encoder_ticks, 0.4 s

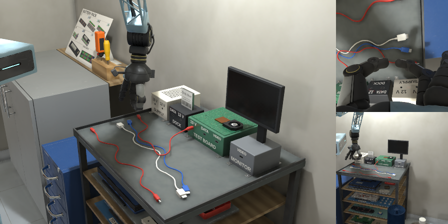R joints -58 65 30 92 -45 49 -28, 208 643 78, 3 -20 -98, -75 64 -16, 14, tips 0 -20 158, 30 125 156, 0 18 160, -30 125 156. Torso joints 678. Base. Camera 1010 -476 676, -46 79 -41, 86 51 0
1393,2786,2395,3091,1538,2605,1727,14,0,-20,158,30,125,156,0,18,160,-30,125,156,678,0,0,2048

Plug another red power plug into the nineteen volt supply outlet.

1393,2752,2394,3177,1355,2458,1547,14,0,-20,158,30,125,156,0,18,160,-30,125,157,678,0,0,2048
